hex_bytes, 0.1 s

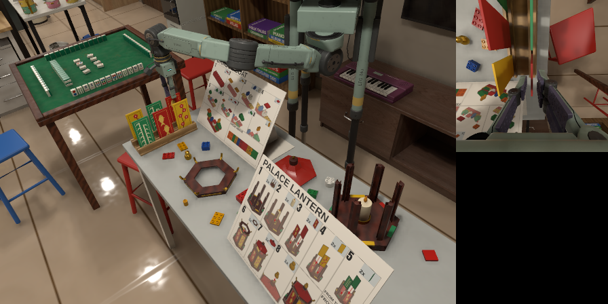R -317 724 1248, 0 100 0, -55 0 83, 19. Base. Camera 891, -7 65 76, 99 11 0

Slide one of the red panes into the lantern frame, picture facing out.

801804851800800800DF8800800800
